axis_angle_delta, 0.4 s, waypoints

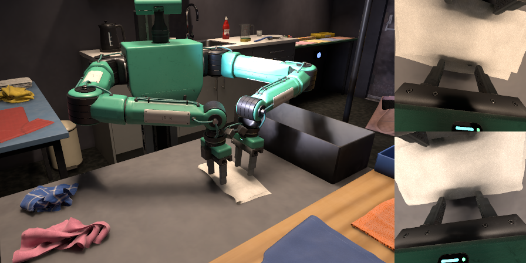R 598 33 30, -1 6 -100, 99 15 0, 60. L 581 140 27, 1 -7 -100, -99 -16 0, 60. Base. Camera 1339 -293 534, -87 31 -40, 34 94 -2

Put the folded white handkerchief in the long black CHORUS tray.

right position: 0.1 0.1 -1.8; rotation: 0.05 0.51 0.86 0.4
left position: 0.1 -0.3 -1.5; rotation: 0.51 -0.83 0.23 0.1
base: 0.0 0.0 0.0
